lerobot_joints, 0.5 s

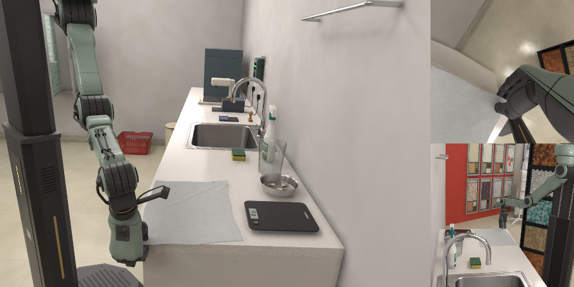R joints 107 40 43 6 -93 32, -25 -554 1, 58 48 -66, -51 -42 -75, 14, tips 19 38 149, 27 71 150, 5 72 150, -16 70 145. Torso joints 801. Camera -399 -1159 543, 69 65 -32, 69 -72 5
{"j1.pos": 107.5, "j2.pos": 40.3, "j3.pos": 43.4, "j4.pos": 6.4, "j5.pos": -93.5, "j6.pos": 32.5, "grip.pos": 12, "thumb_x.pos": 19.5, "thumb_y.pos": 38.1, "thumb_z.pos": 148.6, "index_x.pos": 27.2, "index_y.pos": 70.7, "index_z.pos": 149.9, "middle_x.pos": 5.2, "middle_y.pos": 72.0, "middle_z.pos": 149.5, "ring_x.pos": -16.2, "ring_y.pos": 70.2, "ring_z.pos": 145.3, "t1.pos": 800.5}

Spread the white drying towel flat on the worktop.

{"j1.pos": 108.0, "j2.pos": 43.1, "j3.pos": 38.6, "j4.pos": 7.4, "j5.pos": -93.5, "j6.pos": 31.8, "grip.pos": 6, "thumb_x.pos": 19.6, "thumb_y.pos": 38.1, "thumb_z.pos": 148.4, "index_x.pos": 27.2, "index_y.pos": 62.8, "index_z.pos": 150.0, "middle_x.pos": 5.2, "middle_y.pos": 63.6, "middle_z.pos": 149.6, "ring_x.pos": -16.2, "ring_y.pos": 63.0, "ring_z.pos": 145.4, "t1.pos": 800.5}
